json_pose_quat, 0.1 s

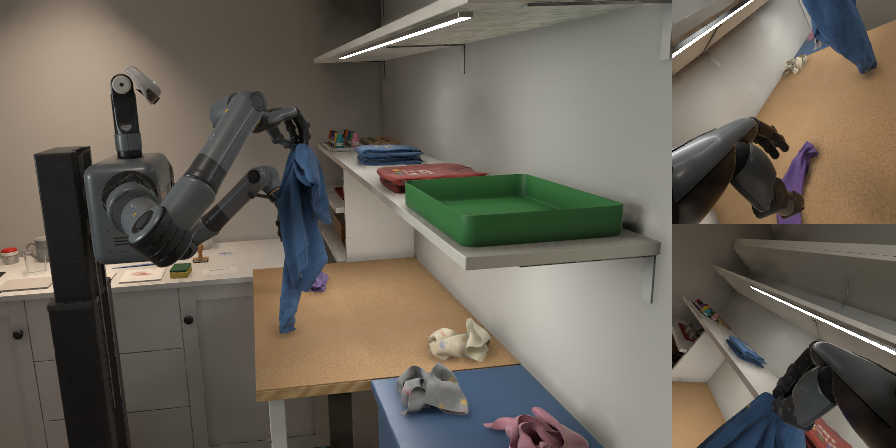R 469 -124 1333, 51 39 -77, 62 46 64, 0, tips 17 31 123, 23 47 124, 6 48 125, -13 48 121. L 473 295 987, 0 1 -100, -78 62 1, 60, tips 17 -9 123, 27 -85 125, 6 -85 124, -16 -85 121. Base. Camera 350 -1631 1463, 13 97 -22, 99 -15 -4
{"right": {"position": [0.469, -0.124, 1.333], "rotation": [0.147, 0.419, 0.841, 0.308], "gripper": 0.000, "thumb": [0.017, 0.031, 0.123], "index": [0.023, 0.047, 0.124], "middle": [0.006, 0.048, 0.125], "ring": [-0.013, 0.048, 0.121]}, "left": {"position": [0.473, 0.295, 0.987], "rotation": [0.000, -0.434, 0.901, 0.006], "gripper": 0.060, "thumb": [0.017, -0.009, 0.123], "index": [0.027, -0.085, 0.125], "middle": [0.006, -0.085, 0.124], "ring": [-0.016, -0.085, 0.121]}, "base": [0.000, 0.000, 0.000]}

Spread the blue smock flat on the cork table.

{"right": {"position": [0.470, -0.157, 1.336], "rotation": [0.160, 0.464, 0.820, 0.294], "thumb": [0.020, 0.061, 0.111], "index": [0.022, 0.030, 0.115], "middle": [0.006, 0.038, 0.119], "ring": [-0.012, 0.048, 0.120]}, "left": {"position": [0.469, 0.297, 0.988], "rotation": [0.000, -0.436, 0.900, 0.006], "thumb": [0.017, -0.008, 0.123], "middle": [0.006, -0.085, 0.125]}}
